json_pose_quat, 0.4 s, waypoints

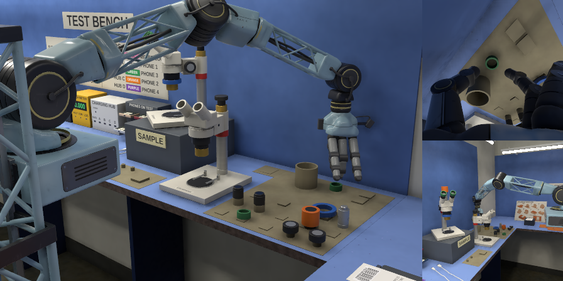R 871 -323 72, -4 -1 -100, -82 -57 4, 54, tips 0 -40 176, 30 122 159, 0 37 178, -30 125 157. Base. Camera -526 -855 599, 78 56 -29, 58 -82 -2
{"arm": {"position": [0.871, -0.323, 0.072], "rotation": [0.015, 0.886, -0.462, -0.016], "gripper": 0.054, "thumb": [0.000, -0.040, 0.176], "index": [0.030, 0.122, 0.159], "middle": [0.000, 0.037, 0.178], "ring": [-0.030, 0.125, 0.157]}, "base": [0.000, 0.000, 0.000]}

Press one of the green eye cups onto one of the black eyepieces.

{"arm": {"position": [0.871, -0.324, 0.025], "rotation": [0.016, 0.886, -0.462, -0.012], "index": [0.030, 0.126, 0.156], "ring": [-0.030, 0.126, 0.157]}}
